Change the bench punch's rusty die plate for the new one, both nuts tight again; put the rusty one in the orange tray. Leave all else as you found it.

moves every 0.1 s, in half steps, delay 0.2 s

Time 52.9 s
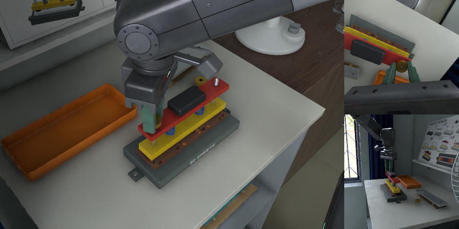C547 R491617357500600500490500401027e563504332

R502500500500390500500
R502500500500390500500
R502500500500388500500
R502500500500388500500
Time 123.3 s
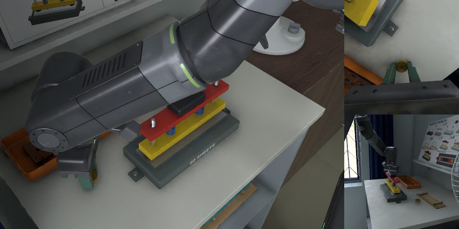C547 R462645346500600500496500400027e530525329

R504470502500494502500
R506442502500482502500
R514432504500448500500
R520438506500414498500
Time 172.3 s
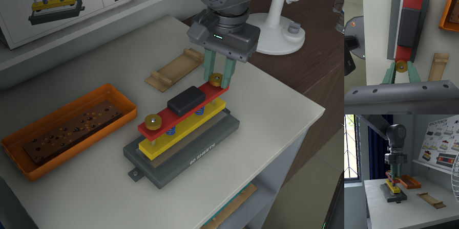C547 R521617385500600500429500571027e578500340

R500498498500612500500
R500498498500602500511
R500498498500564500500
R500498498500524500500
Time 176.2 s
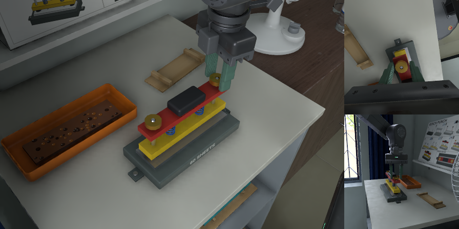C547 R521617385500600500566500425038e578500340

R502498500500388500500
R502500500500390500500
R500500500500392500500
R500500498500400500462
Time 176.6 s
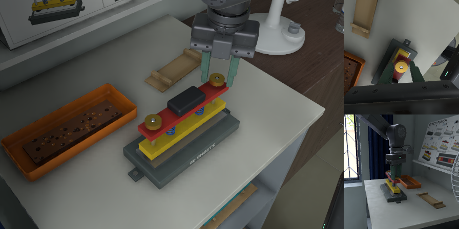C547 R521617385500600500600500499038e578500340

R502498498500436500500
R502498500500474502500
hold
hold
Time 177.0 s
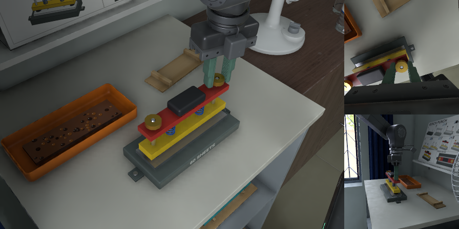C547 R521617385500600500589500546027e578500340

hold
R502500500500508500500
R502500500500546500500
R502500500500588500500
R502500500500608500500
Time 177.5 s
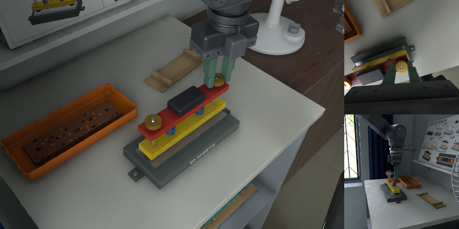C547 R521617385500600500591500541027e578500340

R502500500500610500500
R502500500500610500500
R502500500500612500500
R502500500500612500500
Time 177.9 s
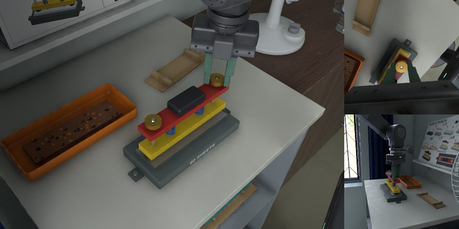C547 R521617385500600500593500464027e578500340

R502500500500610500500
R502500500500610500500
R502500500500612500500
R502500500500612500500
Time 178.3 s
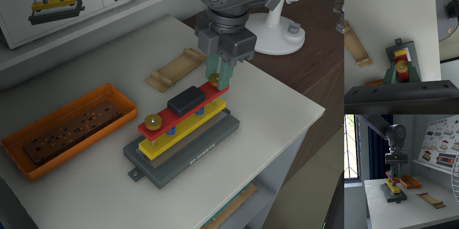C547 R521617385500600500535500406027e578500340

R502500500500610500500
R502500500500610500500
R502500500500612500500
R502500500500612500500
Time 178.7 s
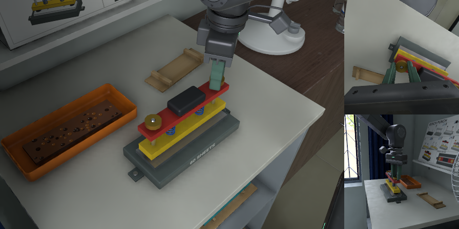C547 R521617385500600500454500411027e578500340

R502500500500610500500
R502500500500610500500
R502500500500612500500
R502500500500612502500
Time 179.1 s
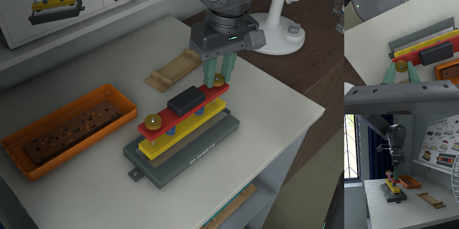C547 R521617385500600500403500474027e577500340

R502500500500612502500
R502500500500610500500
R502500500500610500500
R502500500500612500500
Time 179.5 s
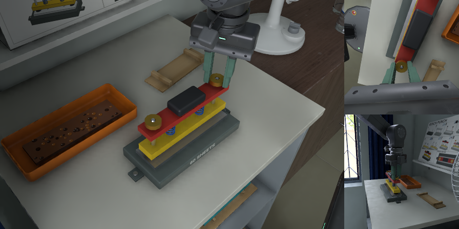C547 R521617385500600500416500555027e577500340

R502500500500612500500
R502500500500610500500
R502500500500602500511
R500500500500566500500
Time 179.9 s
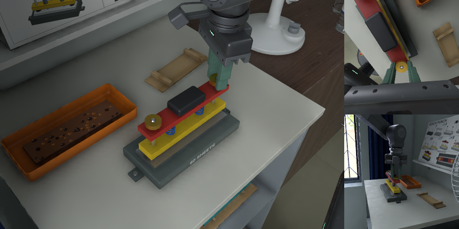C547 R521617385500600500485500599027e577500340

hold
hold
hold
hold
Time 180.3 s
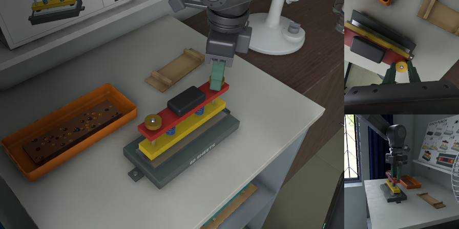C547 R521617385500600500524500597031e577500340

R502498498
hold
hold
hold
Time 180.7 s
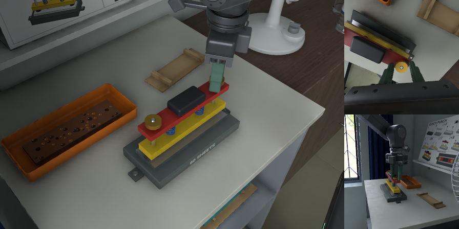C547 R521617385500600500523500597038e577500340

R502500500500454500500
R502500500500408500500
R500498500500390500500
R500498500500390502500
R502500500500390502500
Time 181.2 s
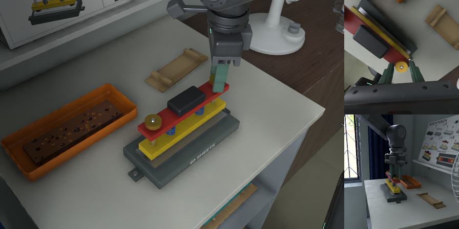C547 R521617385500600500480500598038e577500340

R502500500500388500500
R502498498500388500500
R500498498500390500500
R502500500500390500500
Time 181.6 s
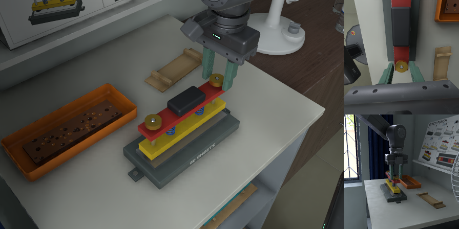C547 R521617385500600500414500550038e578500340

R502500500500388500500
R502500500500390500500
R500498500502390500500
R500498500500388500500
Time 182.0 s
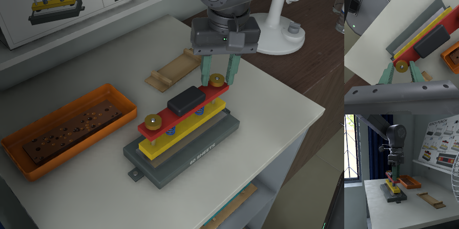C547 R521617385500600500405500470038e578500340

R502500498500388500500
R502500498500390500500
R502498498500390500500
R500498500500390500500
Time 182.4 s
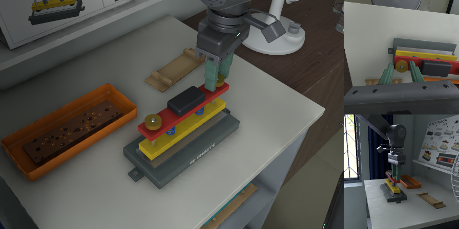C547 R521617385500600500459500409038e578500340

R500500500500390500500
R502500500500388500500
R502500500500388500500
R502498500500390500500
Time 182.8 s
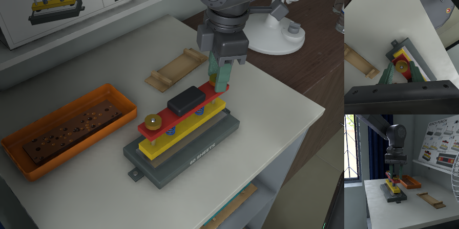C547 R521617385500600500530500404038e577500340

R500498500500390502500
R500500498500388502500
R502500498502390500500
R502500500502392500500
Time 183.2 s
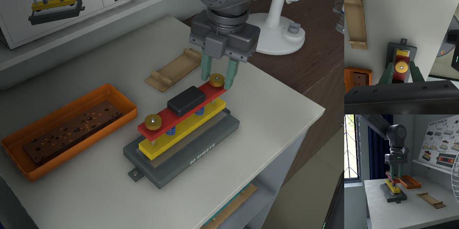C547 R521617385500600499595500468038e578500340

R502498500500400500462
R502498500500436500500
R500498500500474500500
hold
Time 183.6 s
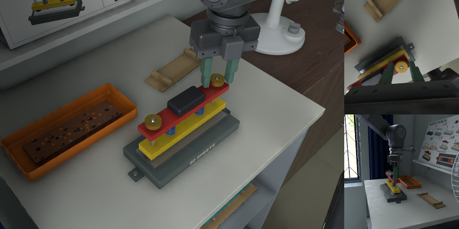C547 R521617385500600500591500542038e578500340

hold
R502500498
R502500498500508500500
R502500498500546500500
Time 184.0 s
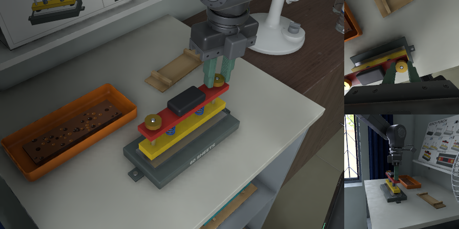C547 R521617385500600500588500547027e578500340

R502500498500588500500
R502500498500608500500
R502500498500612500500
R502500498500610500500
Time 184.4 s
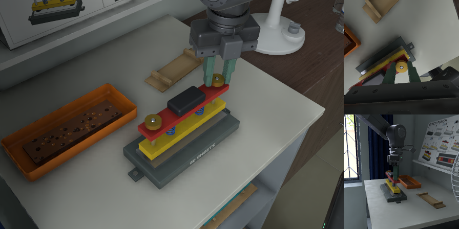C547 R521617385500600500600500504027e578500340

R502500498500610500500
R502500498500612500500
R502500500500612500500
R500500500500610500500
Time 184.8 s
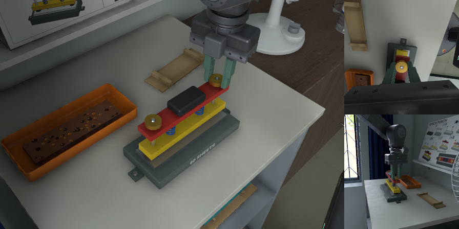C547 R521617385500600500570500429027e578500340

R500500500500610500500
R500500500500612500500
R500500500500612500500
R500500500500610500500
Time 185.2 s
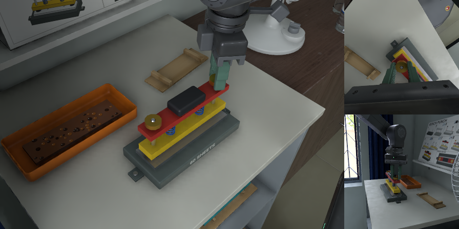C547 R521617385500600500494500400027e577500340

R500500500500610500500
R500500500500612500500
R502500500500612500500
R502500500500610500500
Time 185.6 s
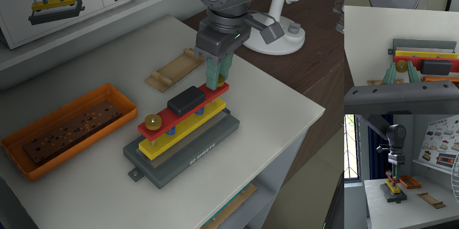C547 R521617385500600500422500437027e578500340

R502500500500610500500
R502500500500612500500
R502500500500612500500
R502500500500610500500
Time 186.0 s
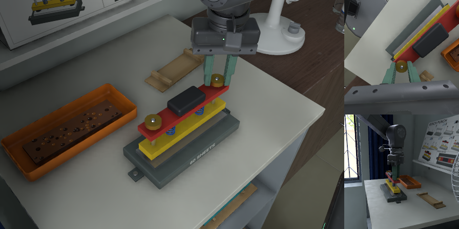C547 R521617385500600500401500516027e578500340

R502500500500610500500
R502500500500612500500
R502500500500612500500
R502500500500610500500
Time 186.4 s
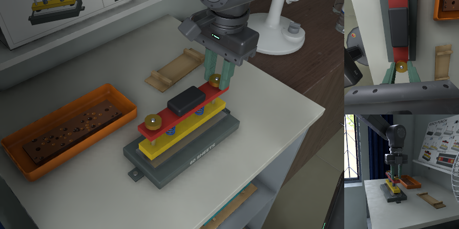C547 R521617385500600500446500584027e578500340

R502500500500602500511
R502500500500566500500
hold
hold
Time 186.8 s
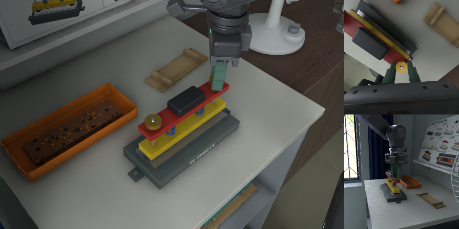C547 R521617385500600500519500598027e577500340

hold
hold
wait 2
R502500500500458500500
R502500500500414500500
